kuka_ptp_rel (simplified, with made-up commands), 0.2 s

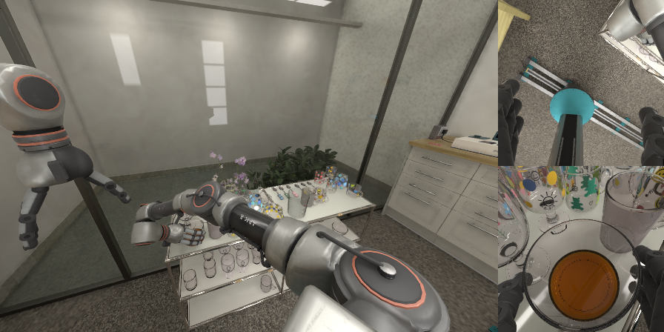R joints 85 8 -125 40 -111 86 31, 710 -325 737, 12 -76 -64, -99 -15 0, 114, tips 0 -67 145, 23 65 147, 0 65 147, -23 65 147. L joints 116 2 -94 57 -67 102 -34, 557 -43 1118, 0 0 -100, 0 -100 0, 126, tips 0 76 145, 23 -74 147, 0 -74 147, -23 -74 147. Torso joints 594. Base. Camera 111 -69 1357, 60 -68 -42, -75 -66 0

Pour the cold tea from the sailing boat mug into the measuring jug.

R: PTP_REL {A1 -0.22, A2 0.16, A3 -0.06, A4 -0.26, A5 -0.10, A6 -0.34, A7 -0.15}
R: GRIP(97.5)
R: SET_thumb({thumb_x 0.0, thumb_y 2.3, thumb_z -0.7})
R: SET_index({index_x 0.0, index_y -6.0, index_z -0.7})
R: SET_middle({middle_x 0.0, middle_y -6.0, middle_z -0.7})
R: SET_ring({ring_x 0.0, ring_y -6.0, ring_z -0.7})
